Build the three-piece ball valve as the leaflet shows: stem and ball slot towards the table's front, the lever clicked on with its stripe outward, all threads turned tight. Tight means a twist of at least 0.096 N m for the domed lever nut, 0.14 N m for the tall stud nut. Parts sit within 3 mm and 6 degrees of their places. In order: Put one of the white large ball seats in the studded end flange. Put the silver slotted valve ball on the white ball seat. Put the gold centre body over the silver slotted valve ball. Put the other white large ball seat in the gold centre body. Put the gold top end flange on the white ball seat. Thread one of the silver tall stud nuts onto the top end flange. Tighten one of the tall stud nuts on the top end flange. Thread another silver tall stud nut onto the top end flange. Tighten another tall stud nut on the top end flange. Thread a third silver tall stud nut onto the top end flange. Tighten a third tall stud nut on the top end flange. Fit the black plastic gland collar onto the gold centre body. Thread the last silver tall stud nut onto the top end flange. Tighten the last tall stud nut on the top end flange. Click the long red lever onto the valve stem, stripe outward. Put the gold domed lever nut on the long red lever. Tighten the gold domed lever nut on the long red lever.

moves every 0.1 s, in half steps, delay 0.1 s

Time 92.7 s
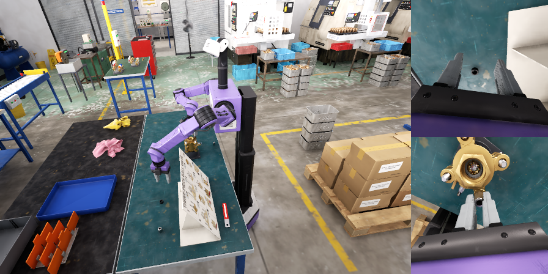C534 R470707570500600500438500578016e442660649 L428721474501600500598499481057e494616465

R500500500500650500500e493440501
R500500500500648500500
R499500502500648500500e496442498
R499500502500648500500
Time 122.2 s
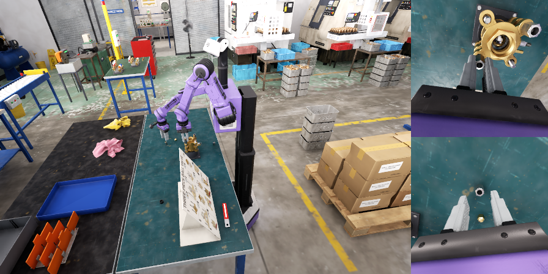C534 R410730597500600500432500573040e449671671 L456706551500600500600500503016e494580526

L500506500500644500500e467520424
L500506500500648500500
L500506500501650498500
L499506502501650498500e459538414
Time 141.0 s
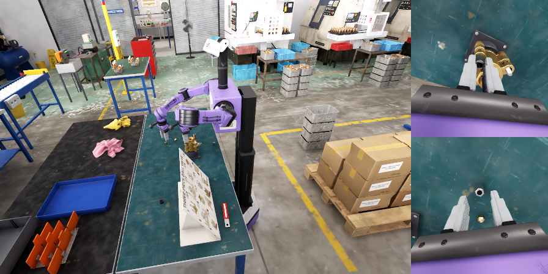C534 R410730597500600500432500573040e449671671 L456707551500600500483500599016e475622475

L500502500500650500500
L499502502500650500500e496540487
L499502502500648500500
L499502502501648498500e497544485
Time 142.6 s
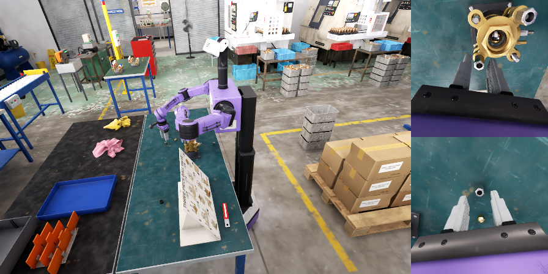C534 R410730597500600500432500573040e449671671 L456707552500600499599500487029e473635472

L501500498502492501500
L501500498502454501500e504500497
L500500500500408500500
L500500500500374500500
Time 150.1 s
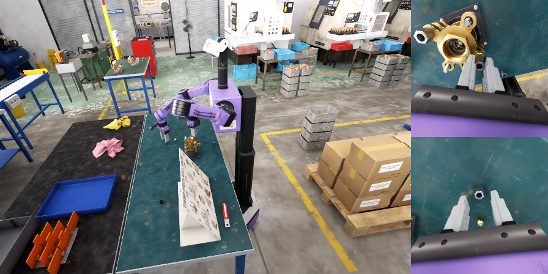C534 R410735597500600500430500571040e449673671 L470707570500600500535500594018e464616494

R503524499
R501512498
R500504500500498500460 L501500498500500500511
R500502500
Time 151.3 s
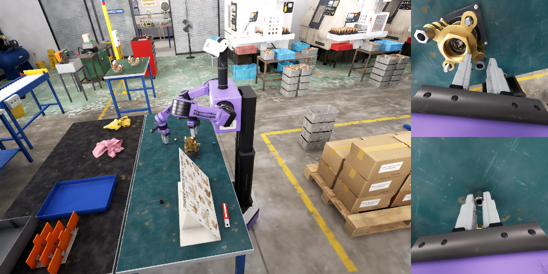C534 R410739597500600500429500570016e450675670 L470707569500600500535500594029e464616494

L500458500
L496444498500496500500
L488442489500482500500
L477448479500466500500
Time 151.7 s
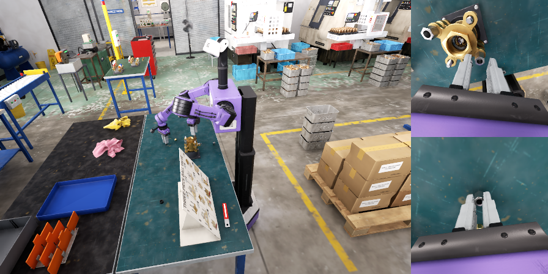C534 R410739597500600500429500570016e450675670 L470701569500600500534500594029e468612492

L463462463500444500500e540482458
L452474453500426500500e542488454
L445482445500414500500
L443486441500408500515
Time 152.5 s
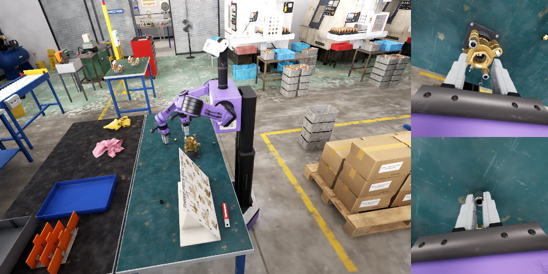C534 R410739597500600500429500570016e450675670 L455693554500600502453499588044e482607479

L456504441500408500500
R500500500 L458506442501406498500
R500486500 L461508441499408497500
R502468496 L459508440499406497500e522492491
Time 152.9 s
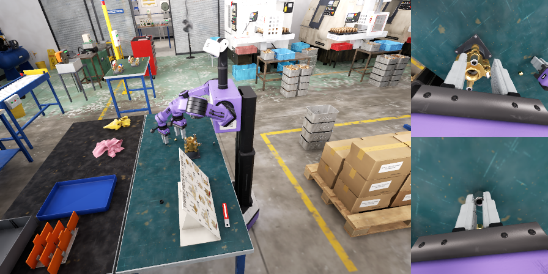C534 R410739597500600500429500570016e450675670 L448694545500600502415499553044e487606476

R512436486499488502500 L459508440498408499500e520492492
R527412469499472502500 L459508440498408499500e516492495
R547392448499452502500 L461508441498408499500e514490498
R563382431499436502500 L461510441499406497500
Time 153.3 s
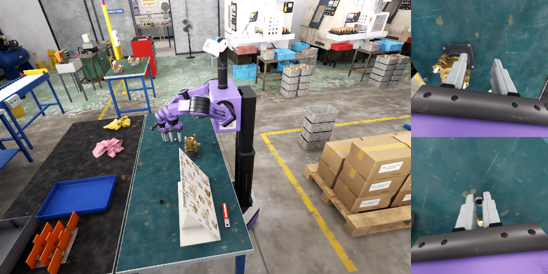C534 R412729594499600500424500565016e448670670 L441695535500600502400500504044e490605475

R573378421499426502500e473452457 L461510441499406497500
R576376418499422502500e472446450 L461510441498408499500
R585382418500420500500e475450444 L461508441498408499500
R594390423500418500500e477448436 L461508441498408499500
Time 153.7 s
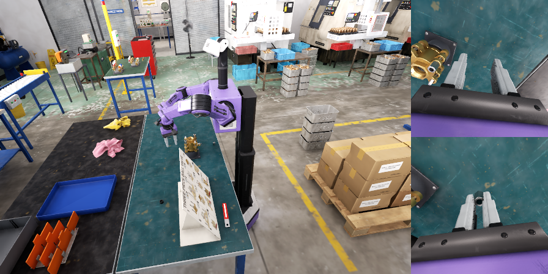C534 R423710582498600498405499530016e444662663 L435697526501600502412501453044e491603476

R611406429501416498500e481454436 L461508441501408498500
R626424435501416498500e486460432 L461508441501408498500
R640448435502416496500e490476427 L459508440500406500500
R644468430503416499500e495490414 L460508439498406499500
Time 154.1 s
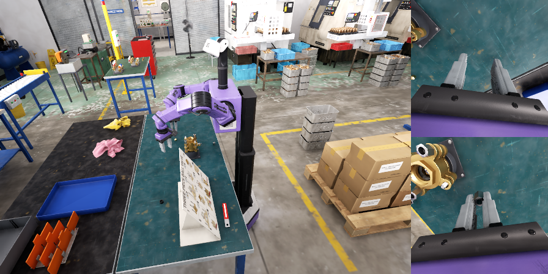C534 R441695571499600498401499484016e441655653 L428698516501600502447502415044e490601478

R644488426503416499500e501502397 L461512440498408499500
R637506422503420499500e510518390 L464516434499410497500
R612528432503436499500 L470524428499412497500
R581544447501452498500 L476530420498414499500
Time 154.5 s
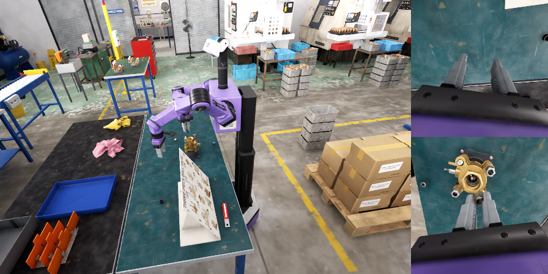C534 R464693559500600500419500442016e442657636 L422700506501600502496502400044e488600481

R548550468 L482540412498416499500e486510502
R523546487498486499500 L491550405498418499500e486518493
R508530497 L498560395498420499500e485526485
L505572386497424501500e485532481
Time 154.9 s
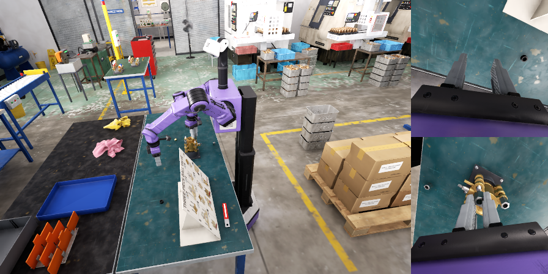C534 R472700553500600500429500429016e444663631 L419707492501600502542502409044e485602480

R500506500 L512582376497426501500e485540477
L518588370497428501500e483550471
L522592365497430501500e483558467
L522590370496434500500e484564465
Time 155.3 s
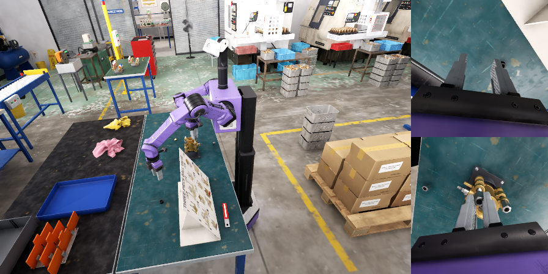C534 R472702553500600500429500429016e444664631 L421720473501600502575501434044e483610476

L521576389496446500500e488556471
L516556416497458501500
L510532451
L505516478499488502500
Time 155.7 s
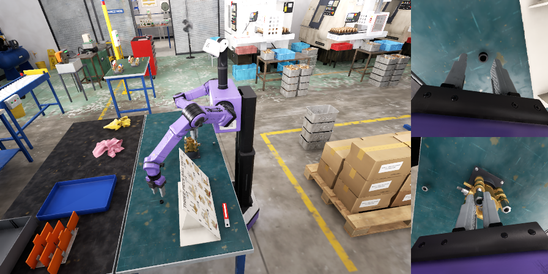C534 R472702553500600500429500429016e444664631 L424732455501600500591500459044e481618472

hold
hold
hold
hold
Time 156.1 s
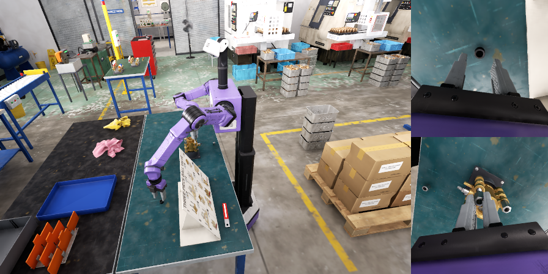C534 R472702553500600500429500429016e444664631 L425733453500600500593500462044e481619471

R500504500
R499510502
R499516502
R499518502
R500518500
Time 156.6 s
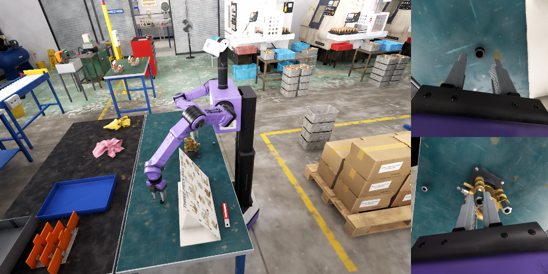C534 R472703553500600500429500429016e444665631 L425733453500600500593500462044e481619472

R500516500
R500514500
hold
hold
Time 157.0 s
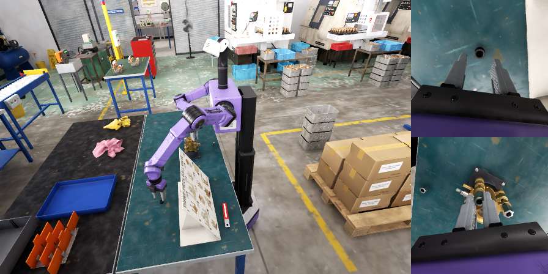C534 R472706553501600500429500429017e445667631 L425733453500600500593500462044e481619472

hold
R499504502499546502500e496488503 L498500499
R499504502499594502500
R499504502500632500500e488452505
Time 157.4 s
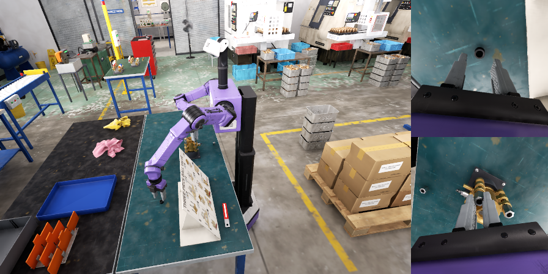C534 R472706553500600500422500437016e444665632 L425733453500600500593500462044e481619472

R500504500500644500500
R500504500502648501500e490438497
R500504500502650501500
R500504500502650501500e494440499 L500500500
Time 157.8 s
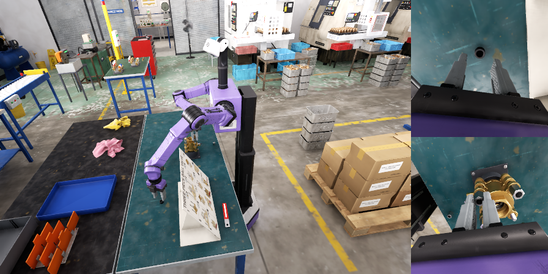C534 R472706553500600499400500510016e442655632 L424733454500600500593500462044e481619472

R500504500500650500500
R500504500500650500500e500442496
R500504500500652500500
R498504499501652498500e505434496
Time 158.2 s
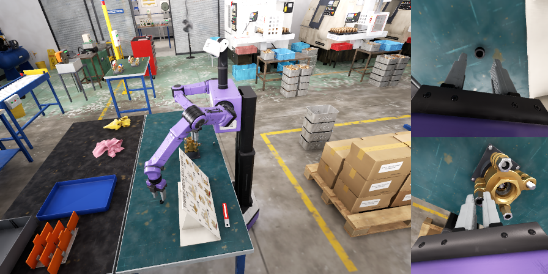C534 R472706553500600499440500580016e442645632 L425733454500600500593500462044e481619472

R498504499501650498500e508434493
R498504499501650498500e511440488
R498504499500650500500
R498504499500650500500e515436488
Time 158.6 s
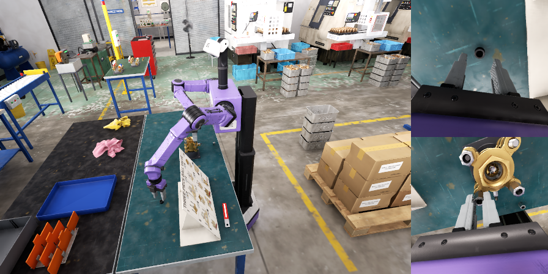C534 R472706553500600499519501598016e443635631 L425733454500600500593500462044e481619472

R498504499500650500500
R498504499502650501500e522438484
R498504499502652501500
R498504499500652500500
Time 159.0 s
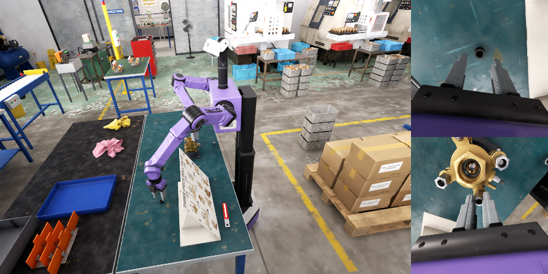C534 R472706553500600499585500553016e447624628 L425733454500600500593500462044e481619472

R497504501500652500500e534434482
R497504501500650500500
R497504501500644500500
R497504501500610500500e533454483
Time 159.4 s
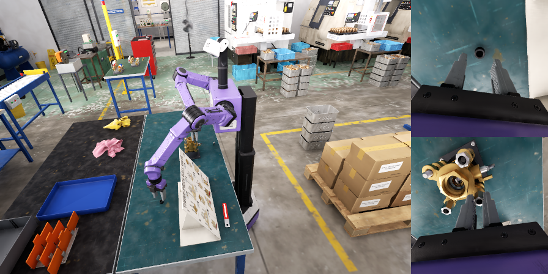C534 R472706553500600500596500472016e453613625 L425733454500600500593500462044e481619472

R497504501500572500500
hold
hold
hold
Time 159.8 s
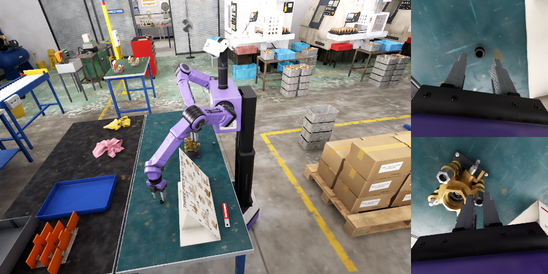C534 R472706553500600500577500436016e455610624 L425733453500600500593500462044e481619472

hold
R497504501500500500513
hold
hold
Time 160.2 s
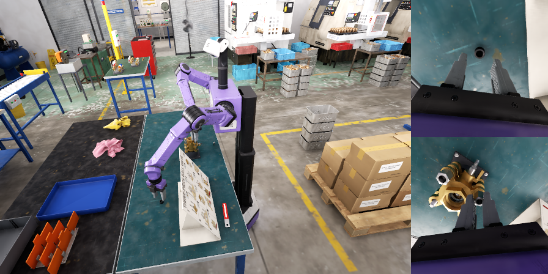C534 R472706553500600500577500436029e455610624 L425733453500600500593500462044e481619472

hold
R502500501500494500500
R502500501500454500500
R502500501500410500500e471540512
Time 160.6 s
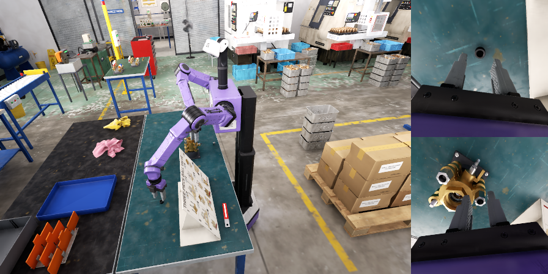C534 R472707553500600500578500437029e455610624 L424733453500600500593500462044e481619472

R500500500500374500500
R500500500500358500500e459566519
R500500500500352500500
R500500500499352502500e467572517
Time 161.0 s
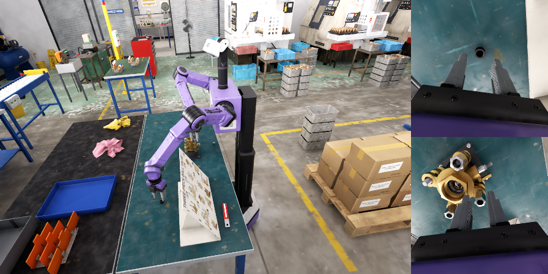C534 R472707553500600500600500499029e449620627 L424733453500600500593500462044e481618472

R500500500499352502500
R500500500499352502500e475572514
R500500500500352500500
R500500500500352500500e481572510
